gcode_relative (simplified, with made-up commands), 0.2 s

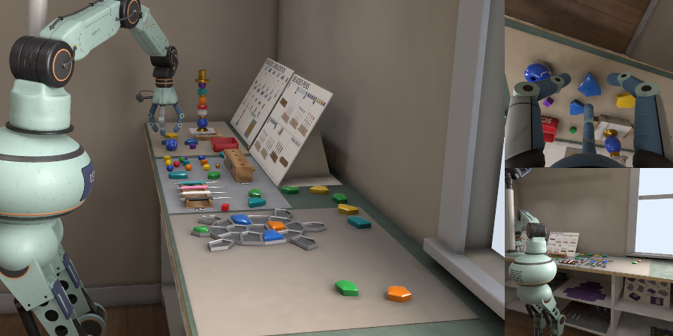R 289 589 857, 0 -1 -100, 16 99 -1, 62, tips 0 -39 146, 34 19 146, -34 19 146. Base. Camera 277 -1790 1362, 13 96 -26, 99 -13 2

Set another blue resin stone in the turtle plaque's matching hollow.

G91 G1 X13.3 Y5.4 Z-6.0 A0.0 B0.0 C3.2 S62.7
